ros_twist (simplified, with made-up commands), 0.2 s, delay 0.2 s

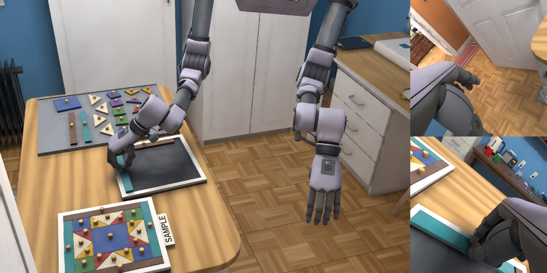R 486 -400 38, -1 -4 -100, 44 -90 3, 5, tips 15 35 125, 21 54 126, 5 56 125, -12 41 60, -27 38 55. L 594 186 104, 0 0 -100, -100 0 0, 96, tips 15 12 123, 26 -105 124, 5 -106 125, -16 -106 122, -40 -102 103. Base. Camera 1490 77 894, -81 -17 -56, -21 98 1

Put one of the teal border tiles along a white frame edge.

right_twist: {linear: {x: 0.000, y: -0.003, z: -0.003}, angular: {x: 0.00, y: 0.00, z: 0.00}}
right_gripper: {position: 0.000}
right_thumb: {thumb_x: 0.000, thumb_y: 0.000, thumb_z: 0.000}
right_index: {index_x: 0.000, index_y: 0.000, index_z: 0.000}
right_middle: {middle_x: 0.000, middle_y: 0.000, middle_z: 0.000}
right_ring: {ring_x: 0.000, ring_y: 0.000, ring_z: 0.000}
right_little: {little_x: 0.000, little_y: 0.000, little_z: 0.000}
left_twist: {linear: {x: 0.000, y: 0.000, z: 0.000}, angular: {x: 0.00, y: 0.00, z: 0.00}}
left_gripper: {position: 0.096}
left_thumb: {thumb_x: 0.000, thumb_y: 0.000, thumb_z: 0.000}
left_index: {index_x: 0.000, index_y: 0.000, index_z: 0.000}
left_middle: {middle_x: 0.000, middle_y: 0.000, middle_z: 0.000}
left_ring: {ring_x: 0.000, ring_y: 0.000, ring_z: 0.000}
left_little: {little_x: 0.000, little_y: 0.000, little_z: 0.000}
cmd_vel: {linear: {x: 0.000, y: 0.000}, angular: {z: 0.00}}
